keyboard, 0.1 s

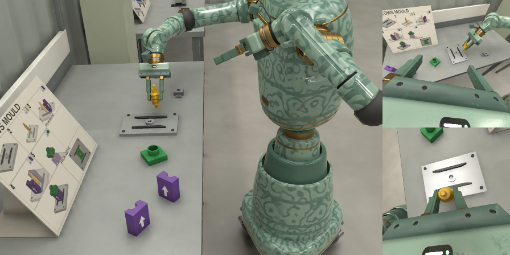R -164 718 1399, -2 81 -58, -100 0 5, 31. L 79 472 1154, -82 50 29, 43 20 88, 110. Base. Camera 1664, -2 52 85, 100 5 0

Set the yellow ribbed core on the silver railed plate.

R> a6 f1 s16 x7
